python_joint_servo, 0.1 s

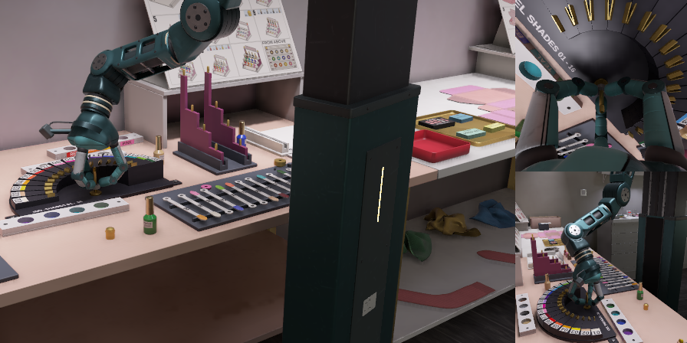R joints -13 14 54 41 -75 73, 402 141 24, 1 -1 -100, 28 -96 2, 13, tips 0 -14 136, 13 7 136, -13 7 136. Torso joints 835. Base. Camera -716 1043 564, 58 -75 -33, -78 -62 4
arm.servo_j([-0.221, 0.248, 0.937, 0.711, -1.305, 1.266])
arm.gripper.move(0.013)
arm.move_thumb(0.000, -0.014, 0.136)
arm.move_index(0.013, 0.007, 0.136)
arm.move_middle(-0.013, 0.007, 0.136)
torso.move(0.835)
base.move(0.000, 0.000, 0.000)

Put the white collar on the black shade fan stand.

arm.servo_j([-0.221, 0.265, 0.875, 0.720, -1.270, 1.235])
arm.gripper.move(0.000)
arm.move_thumb(0.000, -0.013, 0.136)
arm.move_index(0.009, 0.005, 0.133)
arm.move_middle(-0.009, 0.006, 0.133)
